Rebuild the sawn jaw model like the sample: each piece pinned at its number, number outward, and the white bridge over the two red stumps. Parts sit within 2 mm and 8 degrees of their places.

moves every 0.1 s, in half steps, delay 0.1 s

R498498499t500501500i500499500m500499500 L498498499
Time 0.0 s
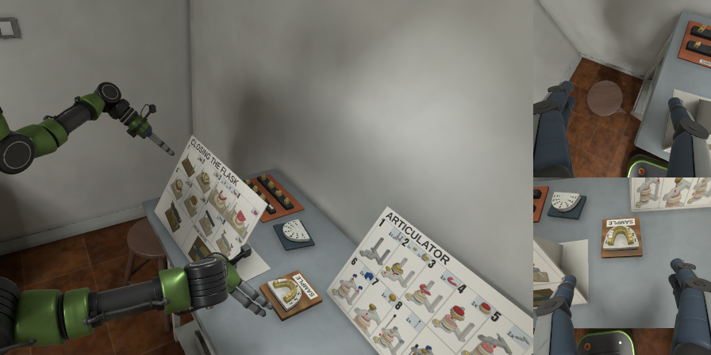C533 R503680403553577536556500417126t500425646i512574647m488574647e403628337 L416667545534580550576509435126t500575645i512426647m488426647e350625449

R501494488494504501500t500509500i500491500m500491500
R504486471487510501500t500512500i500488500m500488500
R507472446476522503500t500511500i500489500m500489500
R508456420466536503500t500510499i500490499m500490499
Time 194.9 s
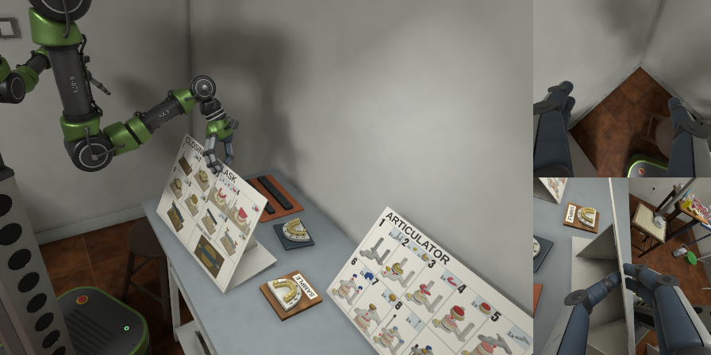C533 R478648482508567426428453449000t500493645i512507646m488507647e395629466 L318667658510580559596509472126t500575645i512426647m488426647e296625543

R504504501
hold
Ri500485492m500480489
hold
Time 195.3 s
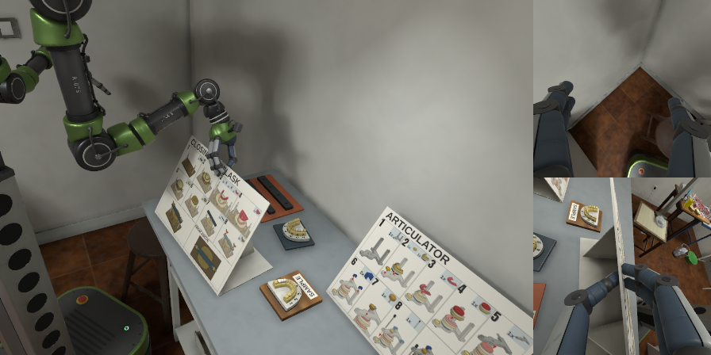C533 R480650483508568427428453449000t500493645i512506646m488507646e396629466 L318667657510580559596509472126t500575645i512426647m488426647e296625543

hold
Rt500510495i500492496m500490495
R500500497t500499500i500499500m500499500 L500498497
Rt500498500i500501500m500501500
Rt500498500i500503500m500503500
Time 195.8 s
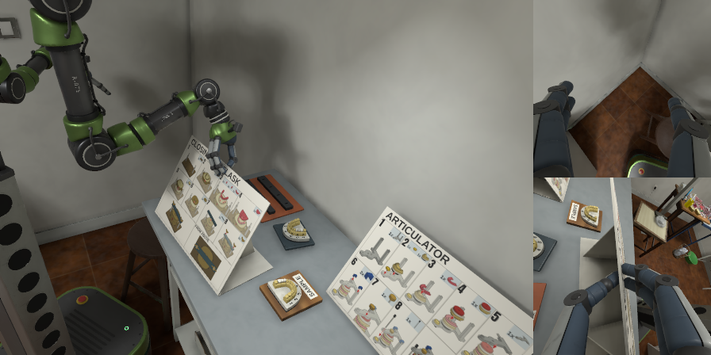C533 R480650483508568427428453449000t500491645i512507646m488508647e396629466 L318667657510580559596509472126t500575645i512426647m488426647e296625543

Rt500497500i500504500m500504500
Rt500493500i500508500m500509500
Rt500483500i500516501m500516500
Rt500484500i500516501m500515500
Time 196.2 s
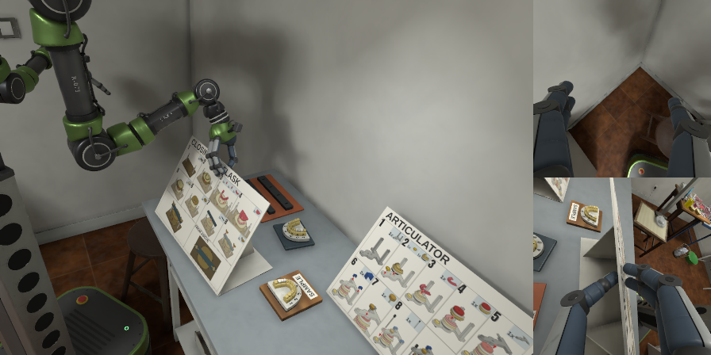C533 R480650483508568427428453449011t500485645i512513646m488514647e396629466 L318667657510580559596509472126t500575645i512426647m488426647e296625543

Rm500511500
Ri500506500
hold
hold
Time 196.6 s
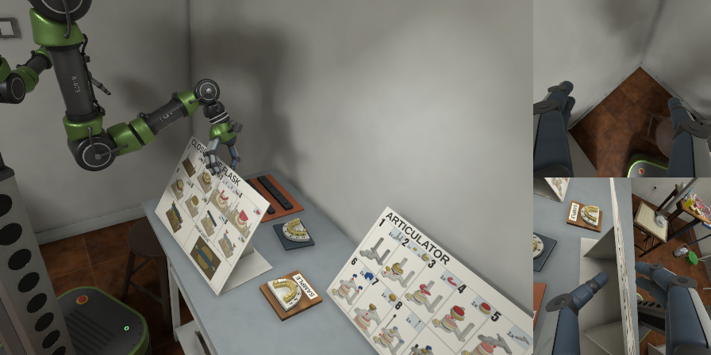C533 R480650483508568427428453449039t500471645i512527647m488527647e396629466 L318667657510580559596509472126t500575645i512426647m488426647e296625543

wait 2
R501496498
R503492500
R508482503
R513468509
R521452515
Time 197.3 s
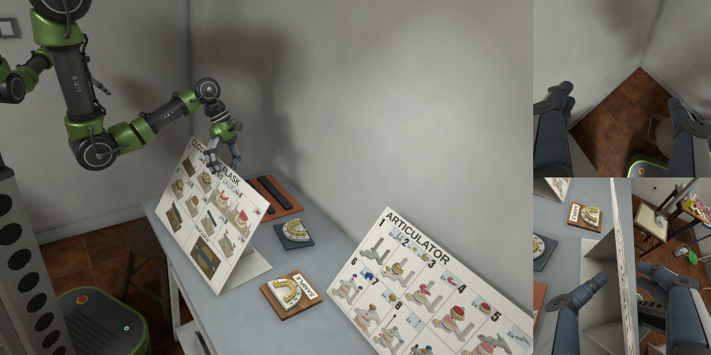C533 R481648483508568427428453449039t500471645i512527647m488527647e397629467 L318667657510580559596509472126t500575645i512426647m488426647e296625543

R529434521
R529436521
hold
R511476505
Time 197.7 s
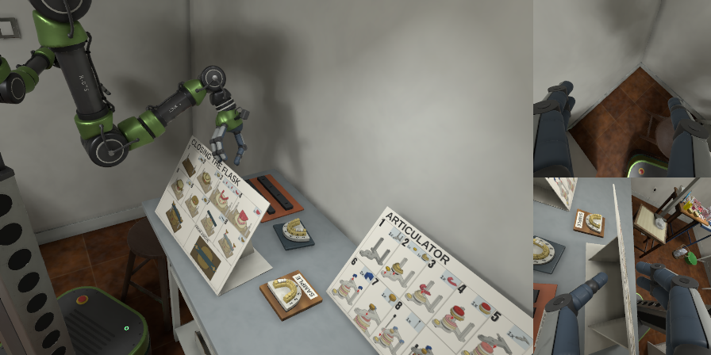C533 R486639487508568427428453449039t500471645i512527647m488527647e404628472 L318667657510580559596509472126t500575645i512426647m488426647e296625543

hold
hold
hold
hold
